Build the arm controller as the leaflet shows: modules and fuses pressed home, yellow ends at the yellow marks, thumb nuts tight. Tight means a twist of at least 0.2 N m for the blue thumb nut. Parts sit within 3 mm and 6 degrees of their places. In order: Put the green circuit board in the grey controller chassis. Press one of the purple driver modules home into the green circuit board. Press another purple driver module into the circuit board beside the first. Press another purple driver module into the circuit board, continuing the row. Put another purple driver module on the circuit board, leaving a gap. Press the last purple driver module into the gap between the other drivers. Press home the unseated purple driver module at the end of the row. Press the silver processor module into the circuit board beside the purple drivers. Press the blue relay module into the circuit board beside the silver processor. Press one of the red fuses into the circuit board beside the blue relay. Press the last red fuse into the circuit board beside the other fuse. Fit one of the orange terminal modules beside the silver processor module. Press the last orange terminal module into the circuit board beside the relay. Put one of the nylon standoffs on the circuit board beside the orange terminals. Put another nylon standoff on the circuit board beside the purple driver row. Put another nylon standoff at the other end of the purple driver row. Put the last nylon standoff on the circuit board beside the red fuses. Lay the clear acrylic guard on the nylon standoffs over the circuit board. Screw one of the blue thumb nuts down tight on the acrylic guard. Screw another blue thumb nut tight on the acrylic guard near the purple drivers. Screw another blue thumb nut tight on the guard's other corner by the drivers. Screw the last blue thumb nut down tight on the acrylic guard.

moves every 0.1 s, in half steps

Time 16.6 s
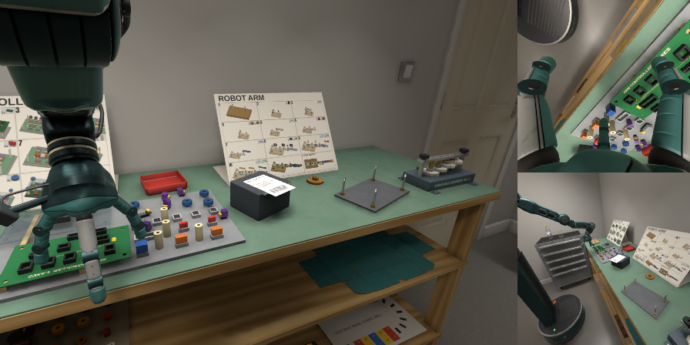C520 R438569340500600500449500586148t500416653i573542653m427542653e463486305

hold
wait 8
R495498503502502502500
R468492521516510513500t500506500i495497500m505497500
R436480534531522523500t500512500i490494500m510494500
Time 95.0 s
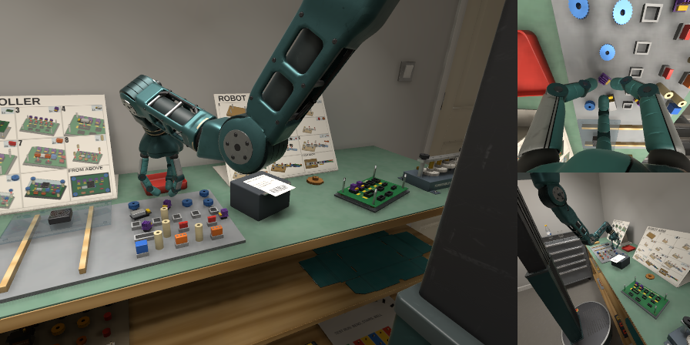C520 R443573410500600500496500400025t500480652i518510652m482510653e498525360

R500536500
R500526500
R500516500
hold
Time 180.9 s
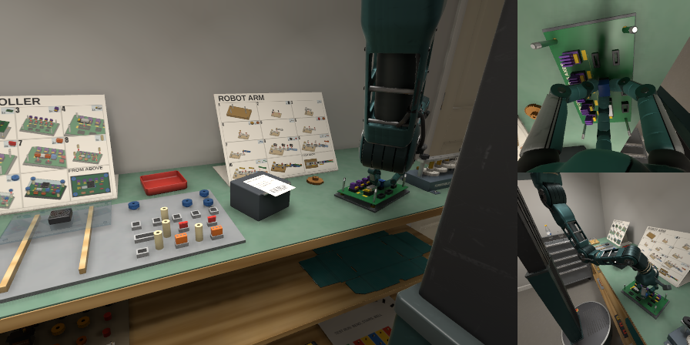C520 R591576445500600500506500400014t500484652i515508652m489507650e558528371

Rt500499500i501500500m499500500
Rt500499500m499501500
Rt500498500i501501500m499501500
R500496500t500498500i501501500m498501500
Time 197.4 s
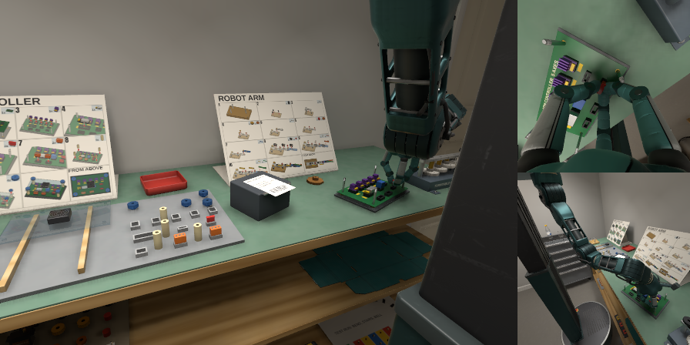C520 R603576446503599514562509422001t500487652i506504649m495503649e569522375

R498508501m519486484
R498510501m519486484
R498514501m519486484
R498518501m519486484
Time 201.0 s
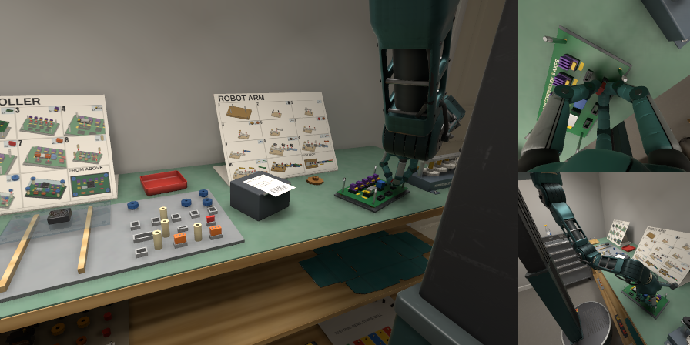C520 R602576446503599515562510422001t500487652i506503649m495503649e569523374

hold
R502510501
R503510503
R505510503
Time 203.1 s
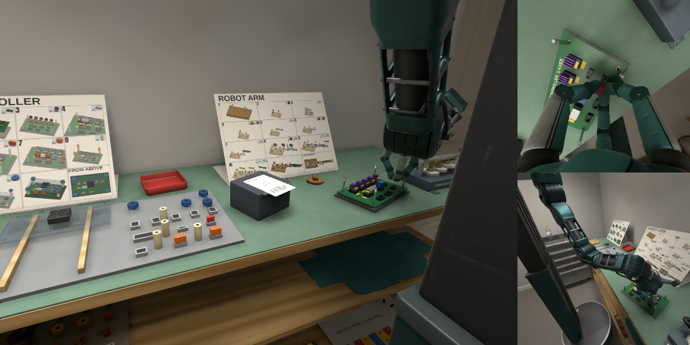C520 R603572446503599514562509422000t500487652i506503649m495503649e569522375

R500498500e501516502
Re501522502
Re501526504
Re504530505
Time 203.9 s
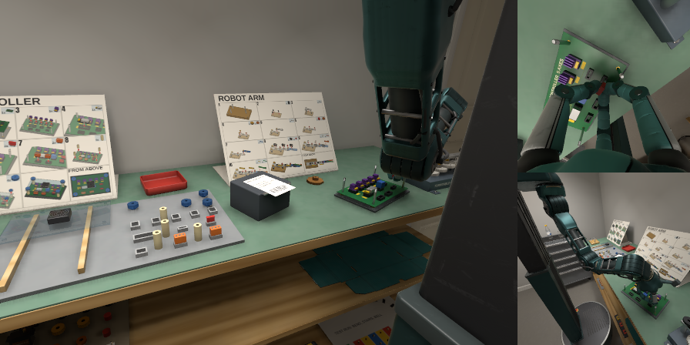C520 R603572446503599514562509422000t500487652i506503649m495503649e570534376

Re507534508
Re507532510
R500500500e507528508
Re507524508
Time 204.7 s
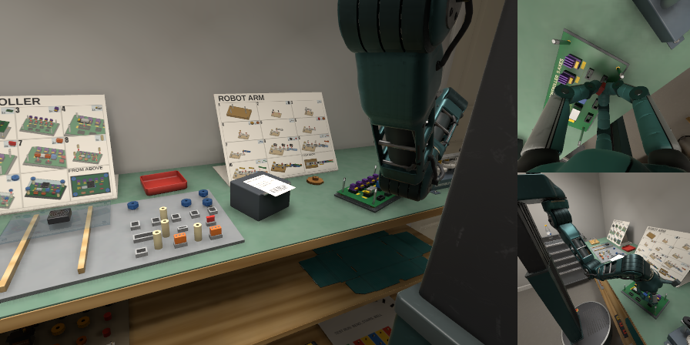C520 R603572446503599514562509422000t500487652i506503649m495503649e573545379

hold
hold
hold
R499502502497500503500
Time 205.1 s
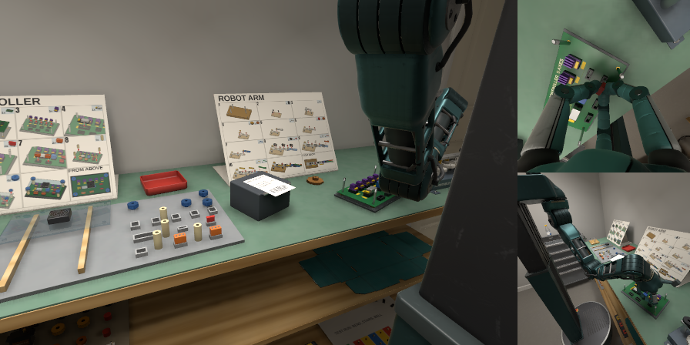C520 R603572446503599514562509422000t500487652i506503649m495503649e573545379

R495504506494500508500
R495504510492500515500
R493504512491498519500
R494502514490498522500
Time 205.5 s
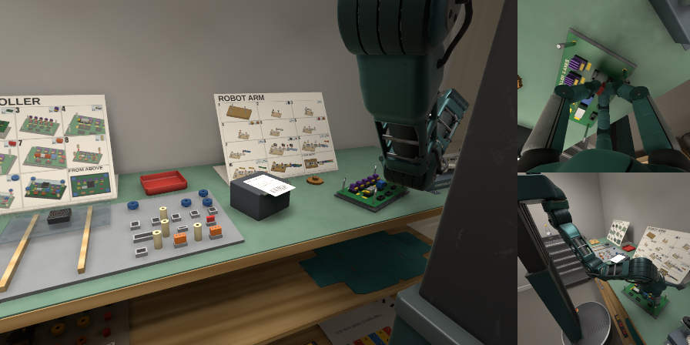C520 R601573449491599507561511422000t500487652i506503649m495503649e576541383

R493502512489498524500
R494498514490498522500
R494496514490498522500
R495496512493500517500
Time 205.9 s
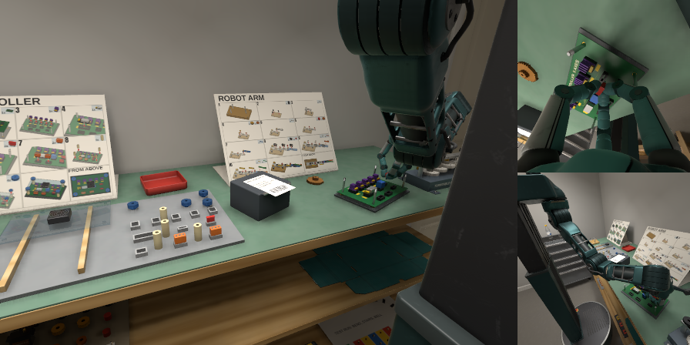C520 R599573451474597499560515422000t500487652i506503649m495503649e581532388

R498496507495500512500
hold
hold
hold
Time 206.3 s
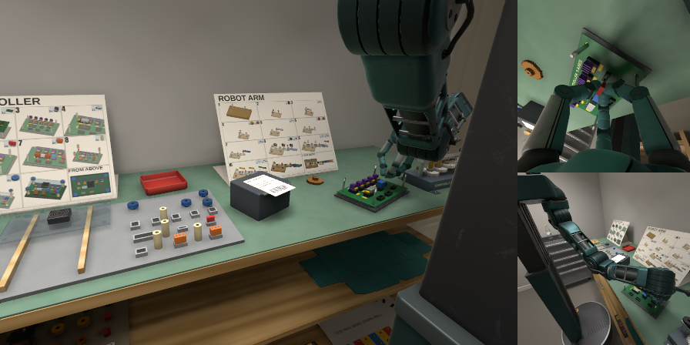C520 R599572452470596498560516421000t500487652i506503649m495503649e583528390

R500510500502498501500
R500516500503496503500
R500512500
R500504500501500502500
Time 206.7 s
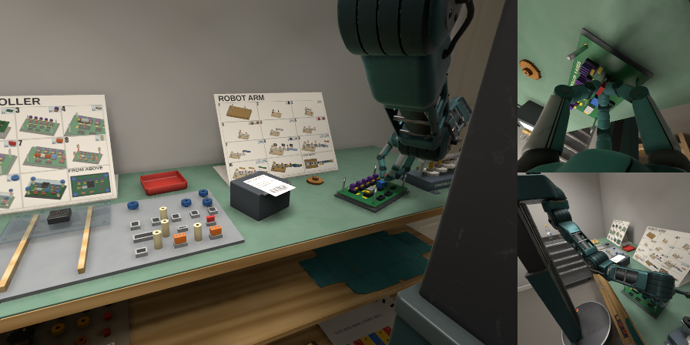C520 R599575452469595498561519423000t500487652i506503649m495503649e584528390

hold
hold
R501502502499502498500
R501506502499504496500
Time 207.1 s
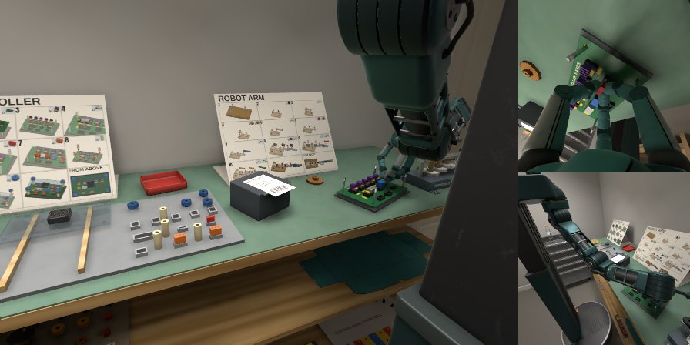C520 R599575452469595499560518422000t500487652i506503649m495503649e584528390

R500508500499504496500
R500508500
R498508501
R498508501
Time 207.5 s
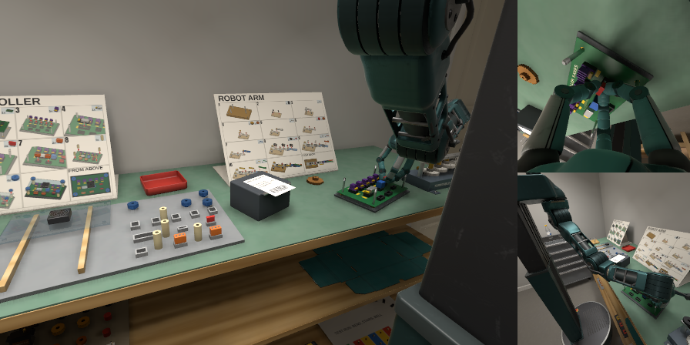C520 R599577452471596499559517421000t500487652i506503649m495503649e583529390

R500508500
R500510500
hold
hold
R500504500
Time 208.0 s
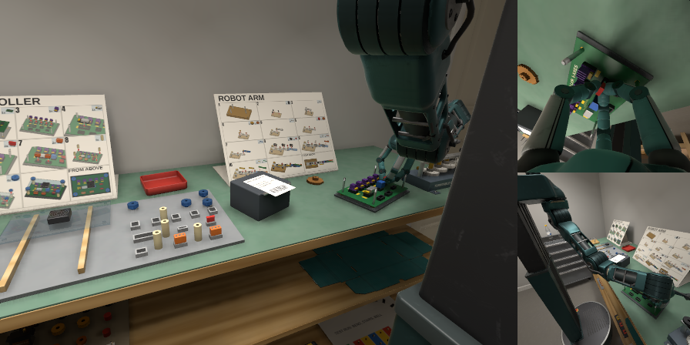C520 R599577452471596499559517421000t500487652i505503649m495503649e583529390

R500500500
R498500499
R497498497
R497500497
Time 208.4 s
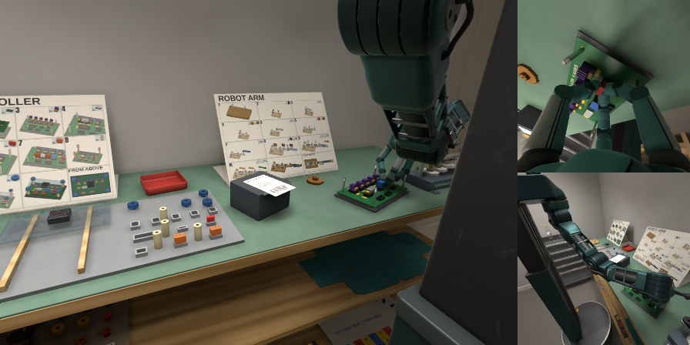C520 R599577452471596499559517421000t500487652i506503649m495503649e583530389

R498502499
R498504501
R500506500
R500508500
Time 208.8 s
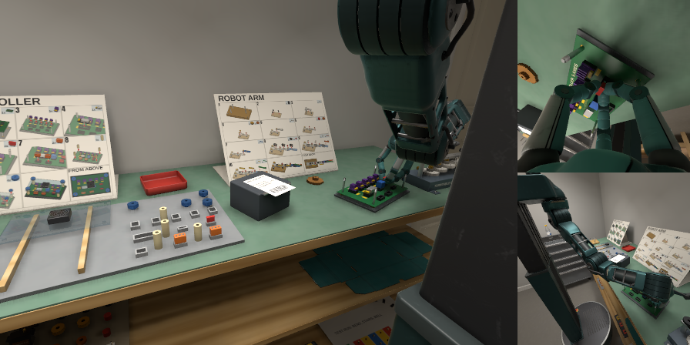C520 R599577452470596499559517421000t500487652i505503649m495503649e583530389

R500510500
hold
R501508502
hold
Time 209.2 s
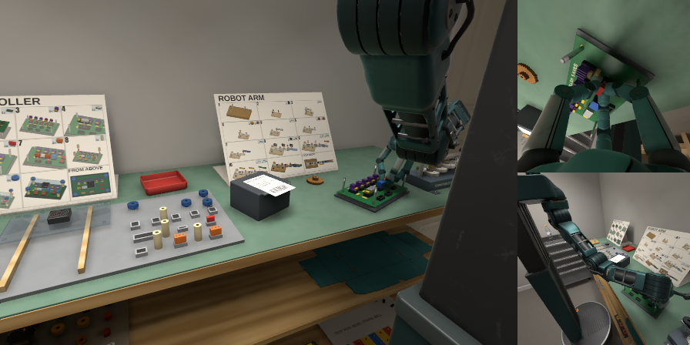C520 R599577452470596499559517421000t500487652i505503649m495503649e583530389

hold
R501510502
R501514502
R501518502
R501518502
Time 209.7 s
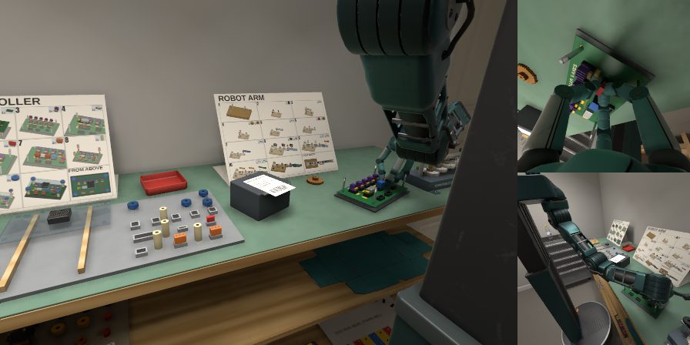C520 R599578452470596499559518421000t500487652i505503648m495503649e583530389

R501520502
R501522502
hold
hold
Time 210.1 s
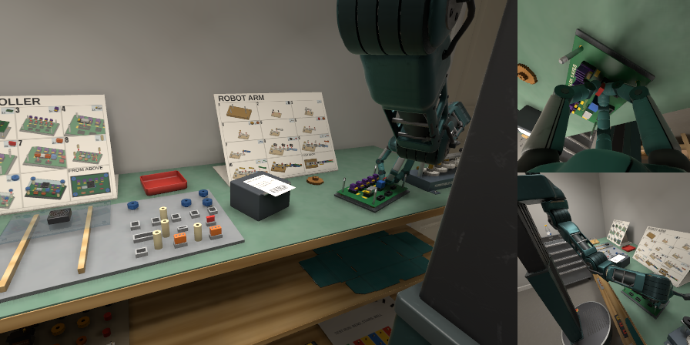C520 R599578452470596500559518421000t500487652i505503648m495503649e583530389

R499524502
R499526504
R499528504
R500530506i478488483
R499532504
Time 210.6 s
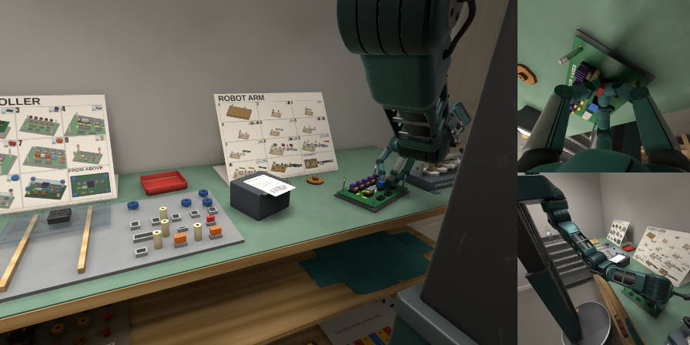C520 R599578452470595500559518421000t500487652i505503647m495503648e583529390

hold
hold
R499524504
R499516502
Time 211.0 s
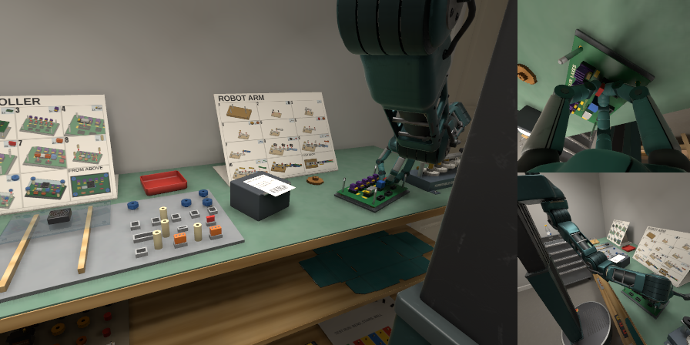C520 R599578452470596499559518421000t500487652i505503648m495503648e583529390

R499508502
R499502502
R499498502
R499496502
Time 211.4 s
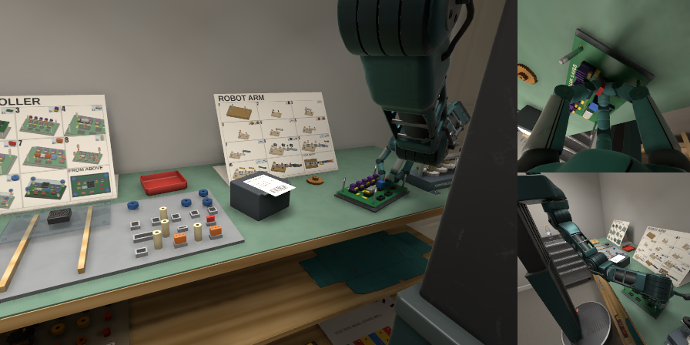C520 R599578452470596498559517421000t500487652i505503648m495503648e583530389

R501496502i478487482
hold
hold
hold
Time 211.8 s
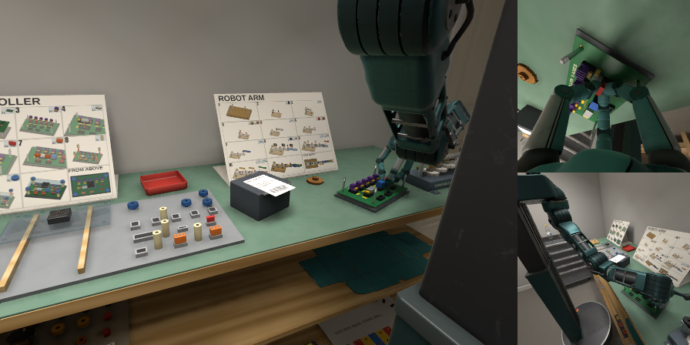C520 R599577452470596498559517421000t500487652i505503648m495503648e583530389

R499496502
R499496502
R498496501
hold
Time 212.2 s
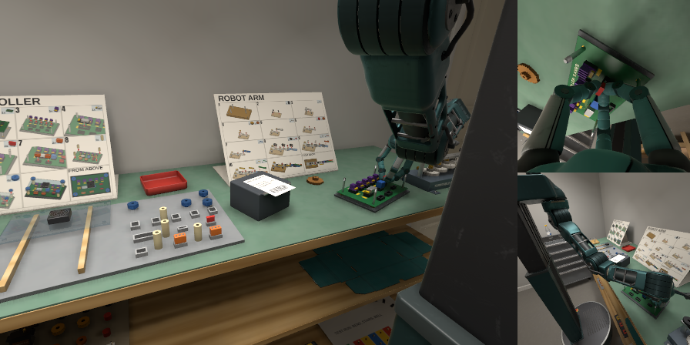C520 R599576452471596499559517421000t500487652i505503648m495503648e583530389

hold
hold
hold
R500492500e500492500
R500478500e500476500
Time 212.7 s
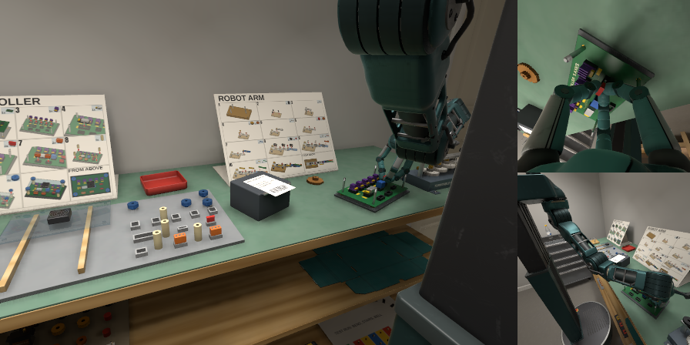C520 R599576452470596499559517421000t500487652i505503648m495503648e583529389

R500462500e500460500
R500450500e500454500
R500446500e501454502
R500450500e500456500
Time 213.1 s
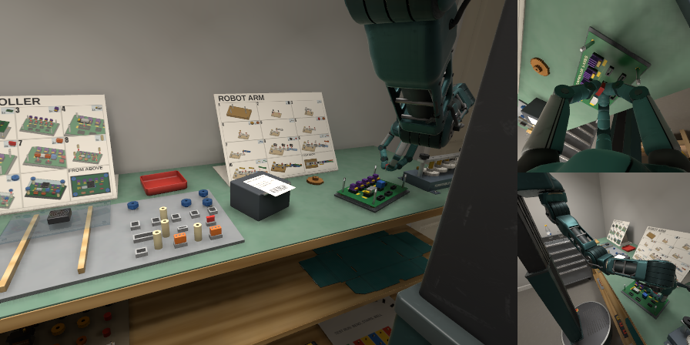C520 R599565452471596499559517421000t500487652i505503648m495503648e583520389

R500454500e500458500
R499460498e500460500
R499462498e500460500
R500466500e500460500
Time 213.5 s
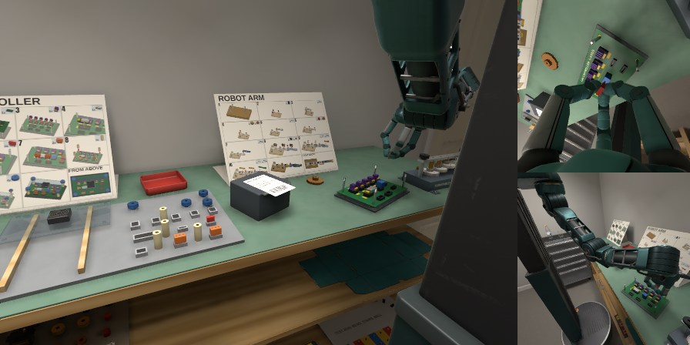C520 R599557452471596499559517421000t500487652i505503648m495503648e583511389

R500476500e500462500
hold
hold
hold
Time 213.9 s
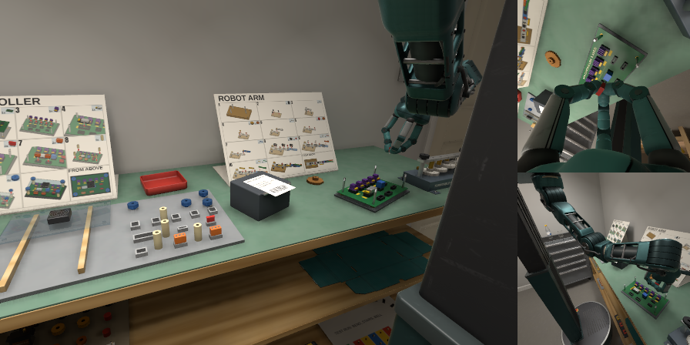C520 R599553452470596498559517421000t500487652i505503648m495503648e583506389

hold
hold
R478498475500482500500
R461502453503464497500
